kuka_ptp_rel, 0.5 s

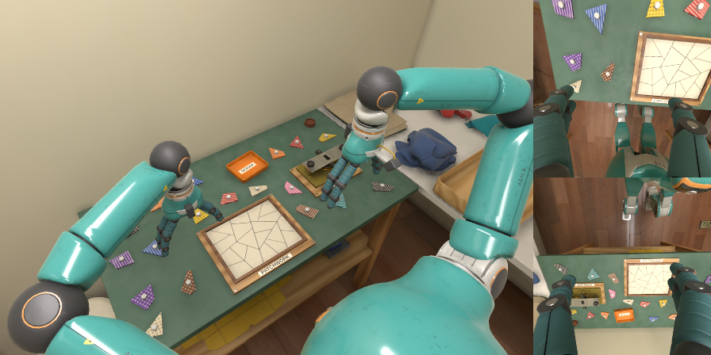R joints 4 137 67 113 -38 97 154, 322 -186 332, 0 0 -100, 0 100 0, 126, tips 0 -75 146, 12 74 147, -12 74 147. L joints 132 63 -83 98 -69 93 -26, 504 132 209, 0 0 -100, 0 -100 0, 126, tips 0 75 145, 12 -74 147, -12 -74 147. Torso joints 375. Base. Camera 30 251 882, 56 -39 -73, -59 -81 -1

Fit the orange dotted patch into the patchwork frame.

R: PTP_REL {A1 0.27, A2 0.23, A3 0.20, A4 0.18, A5 0.27, A6 -0.02, A7 0.44}
L: PTP_REL {A1 0.05, A2 0.53, A3 0.10, A4 0.66, A5 0.06, A6 -0.08, A7 0.16}
SET_base({forward 94.5, left -58.1, turn_left -1.59})
